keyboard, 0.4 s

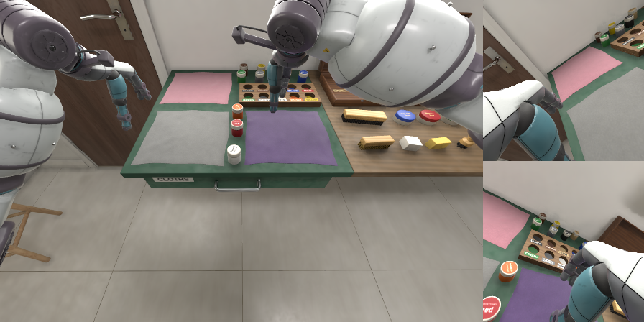R 101 299 468, 1 100 -1, 27 0 96, 59, tips 22 18 153, 30 97 155, 6 97 155. L -312 320 449, 0 100 0, -2 0 -100, 119, tips 21 13 152, 30 -130 154, 6 -130 154. Base. Camera 1215, 0 79 62, 100 0 0

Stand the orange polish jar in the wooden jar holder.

R> a55 f2 w30 e7 x3 thumb 0 0 -1 middle 0 -1 -1
